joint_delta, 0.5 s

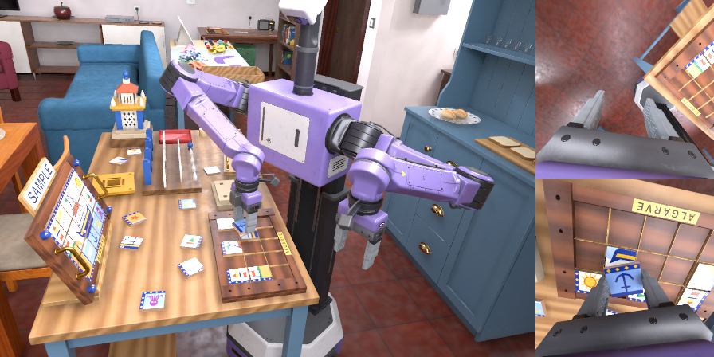R joints 114 4 64 112 -55 -71 130, 327 52 70, 0 -1 -100, 20 98 -1, 55. L joints 122 104 74 128 -35 -136 -105, 339 421 192, -1 0 -100, -4 -100 0, 67. Torso joints 717. Base. Camera 979 725 733, -65 -59 -48, -70 71 6

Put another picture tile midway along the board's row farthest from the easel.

R512325507392545550734490 L500499499500499502500500 B500500500
